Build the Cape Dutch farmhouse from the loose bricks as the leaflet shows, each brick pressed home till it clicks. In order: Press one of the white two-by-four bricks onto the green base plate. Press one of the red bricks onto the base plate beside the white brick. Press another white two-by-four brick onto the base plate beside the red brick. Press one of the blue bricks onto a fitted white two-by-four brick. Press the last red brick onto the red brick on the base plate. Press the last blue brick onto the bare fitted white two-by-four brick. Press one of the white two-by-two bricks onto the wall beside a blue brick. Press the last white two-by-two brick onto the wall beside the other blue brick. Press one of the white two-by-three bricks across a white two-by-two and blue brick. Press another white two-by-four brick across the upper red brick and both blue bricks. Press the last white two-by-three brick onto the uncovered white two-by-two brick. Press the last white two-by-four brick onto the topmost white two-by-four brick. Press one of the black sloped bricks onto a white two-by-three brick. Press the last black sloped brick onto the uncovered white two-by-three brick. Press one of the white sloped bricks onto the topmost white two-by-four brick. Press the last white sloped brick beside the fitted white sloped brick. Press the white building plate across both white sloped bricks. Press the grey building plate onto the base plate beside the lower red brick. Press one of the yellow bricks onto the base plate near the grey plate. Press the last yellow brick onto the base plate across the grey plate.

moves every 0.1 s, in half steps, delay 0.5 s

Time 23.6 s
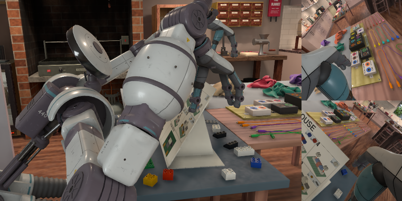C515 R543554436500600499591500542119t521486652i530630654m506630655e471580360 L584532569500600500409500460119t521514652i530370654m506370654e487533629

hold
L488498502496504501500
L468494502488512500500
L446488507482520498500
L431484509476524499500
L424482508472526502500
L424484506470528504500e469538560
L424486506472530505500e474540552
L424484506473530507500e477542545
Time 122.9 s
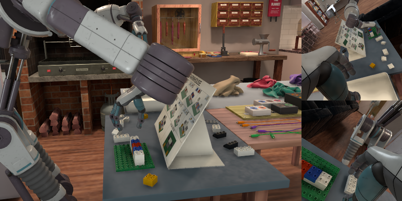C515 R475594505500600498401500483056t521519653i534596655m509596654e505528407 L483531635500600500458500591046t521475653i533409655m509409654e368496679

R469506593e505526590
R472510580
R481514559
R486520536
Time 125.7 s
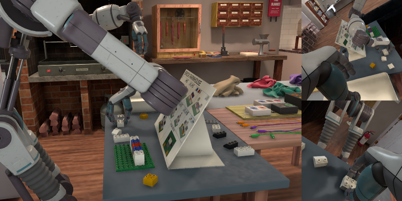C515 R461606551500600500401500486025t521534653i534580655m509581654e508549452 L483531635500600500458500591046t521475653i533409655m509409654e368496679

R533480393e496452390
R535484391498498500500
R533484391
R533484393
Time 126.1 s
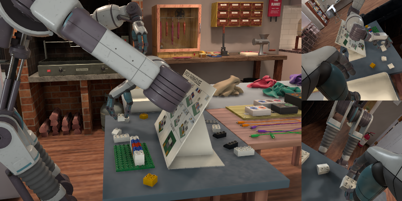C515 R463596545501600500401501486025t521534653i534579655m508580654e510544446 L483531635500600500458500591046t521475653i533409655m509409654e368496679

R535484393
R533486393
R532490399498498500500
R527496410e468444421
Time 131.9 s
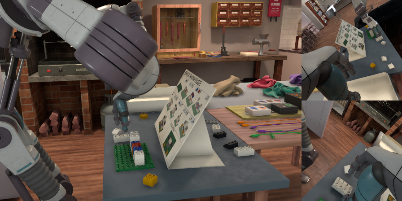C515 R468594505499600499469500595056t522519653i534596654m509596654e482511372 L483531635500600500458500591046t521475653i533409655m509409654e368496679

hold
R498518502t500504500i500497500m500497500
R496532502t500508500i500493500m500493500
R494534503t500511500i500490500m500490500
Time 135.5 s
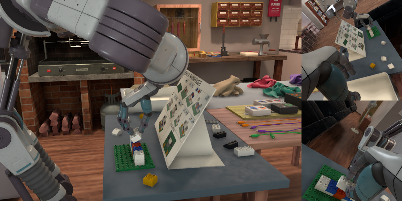C515 R484587470498600500401498486015t522541652i533575654m509578655e488504375 L483531635500600500458500591046t521475653i533409655m509409654e368496679

hold
Rt500503499
hold
hold
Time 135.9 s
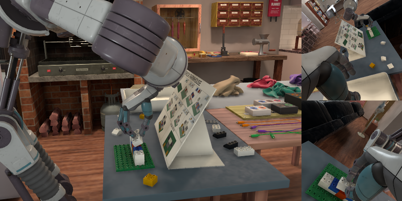C515 R484588469498600499402498479014t523539652i533570652m509577653e489506377 L483531635500600500458500591046t521475653i533409655m509409654e368496679

R501508504482498498500
R499498506468494500500
R499508508464490499500
R499522508469492498500
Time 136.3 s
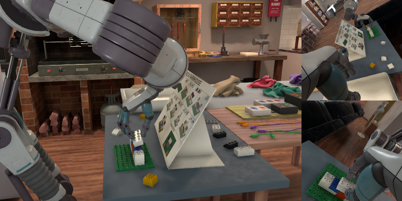C515 R484589469498600500402498479021t522534653i533576654m509575650e489506377 L483531635500600500458500591046t521475653i533409655m509409654e368496679

R499524504480496499500t499503500m500498500
Rt497504500
Rt496506499i500499500
Rt497509498
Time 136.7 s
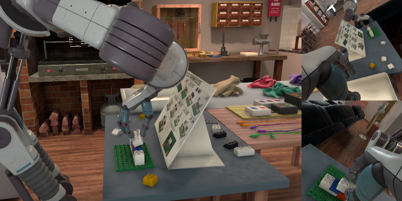C515 R484588469498600493403497478020t522535652i534576654m509575652e493510381 L483531635500600500458500591046t521475653i533409655m509409654e368496679

R498512498
Rt497511497i499498499m500497500
hold
Rt497512497m500496499
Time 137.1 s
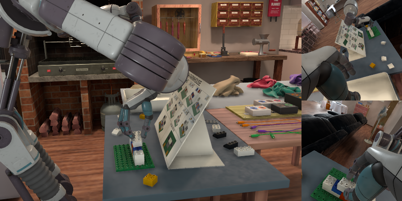C515 R484589470499597476404493474022t524533653i534576654m509576652e497516389 L483531635500600500458500591046t521475653i533409655m509409654e368496679

hold
R500506498t497513497i500498500m500494499
R500500500500498500500t497514497
R496500499498490498500
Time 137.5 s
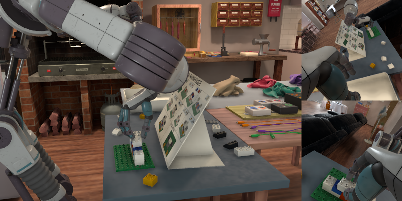C515 R484590470499597476404493474022t524533653i533575653m509576652e497516389 L483531635500600500458500591046t521475653i533409655m509409654e368496679

R493502495496482497500t496514496i500497499m499491496
R491502495496480497500m499488495
R494500497496482499500
R494504503490490497500e521504526
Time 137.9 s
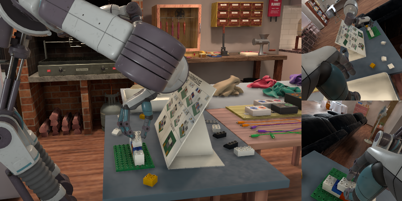C515 R484589470499597476404493474020t524535653i533574653m509577653e497516389 L483531635500600500458500591046t521475653i533409655m509409654e368496679

R497508508483498496500e533500538
R499508510483502496500e531500540
R499506508486502498500t498510497e522502533
Rt497505499i500501501m500489496e512502519
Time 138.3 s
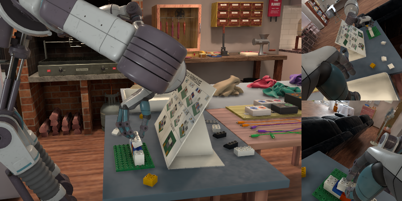C515 R483589469503597475407494464016t522538652i533571652m509579654e498517390 L483531635500600500458500591046t521475653i533409655m509409654e368496679

Rt498502500i500504502m500493498
hold
R500500500500500500500
Rm500495498
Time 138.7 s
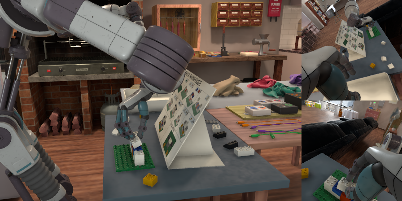C515 R483590470506594466408492461016t522538652i533571652m509578654e503518397 L483531635500600500458500591046t521475653i533409655m509409654e368496679

hold
hold
Re509484505
Rt499505499e517470510
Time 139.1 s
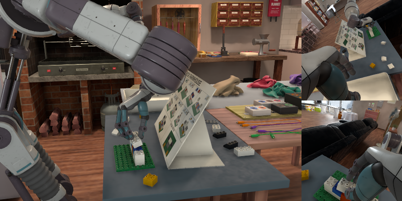C515 R483590470507593463408491462020t521535653i533574654m509577654e505518399 L483531635500600500458500591046t521475653i533409655m509409654e368496679

Re522464511
Re522466511
Re522464513
Re522462515
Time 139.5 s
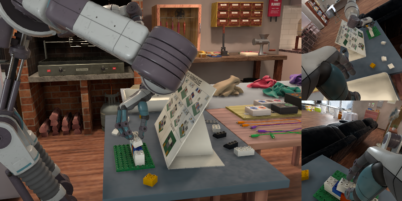C515 R483590470507593463408491462020t521535653i533574654m509577654e505518399 L483531635500600500458500591046t521475653i533409655m509409654e368496679

Re520462516
Re518464516
Re520462518
Re521462520
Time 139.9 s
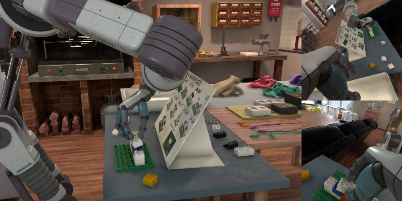C515 R482591470507592463408491462021t521535654i533574654m509577654e509511401 L483531635500600500458500591046t521475653i533409655m509409654e368496679

Re521462522
Re519460522
Re517464522
R502500500
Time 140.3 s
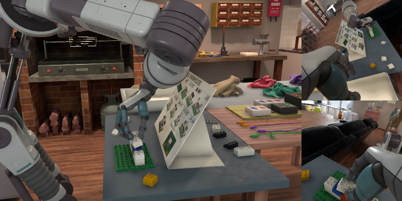C515 R482590470507592463408491462021t521535654i533574654m509577654e513504404 L483531635500600500458500591046t521475653i533409655m509409654e368496679

Rt500505499
hold
hold
hold
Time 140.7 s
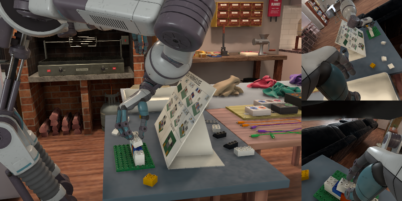C515 R482591470507593463408491462021t521535654i533574654m509577654e518495408 L483531635500600500458500591046t521475653i533409655m509409654e368496679

R500502500
hold
R500502500
hold
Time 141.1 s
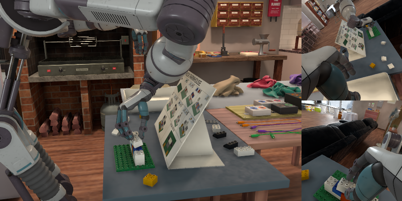C515 R483591470506593463408491462021t522535654i533574654m509577654e519493410 L483531635500600500458500591046t521475653i533409655m509409654e368496679

hold
Rt500503499m500498499
Rt499500500m500499500
Rt500499500i500501500m500501500
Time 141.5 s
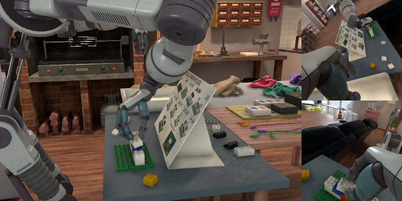C515 R483591470506593463408491462021t522535654i533574654m509577654e519493410 L483531635500600500458500591046t521475653i533409655m509409654e368496679

Rt500499500
Rt500499500i500502500m500502500
Rt500499500i500502500
Rt500495500i500506500m500506500
Rt500493499i500511500m500510500
Rt500491499i501513500m500511500
Rt500495500
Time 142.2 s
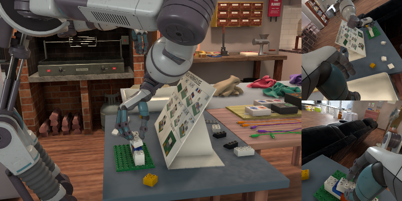C515 R483591470506593463408491462023t522533654i533575654m509578654e519493410 L483531635500600500458500591046t521475653i533409655m509409654e368496679

hold
hold
Rt500501500
Ri500501501
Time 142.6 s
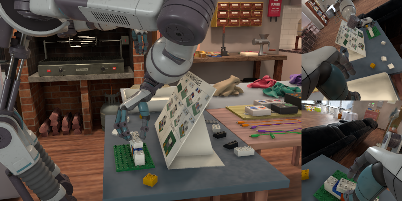C515 R483591470506593463408491462036t522528653i533583654m509586654e519493410 L483531635500600500458500591046t521475653i533409655m509409654e368496679

hold
R500496500
R500496500504500501500
R502496498512502502500
R503498494520506501500
R505498493525506503500
R505498493527506503500
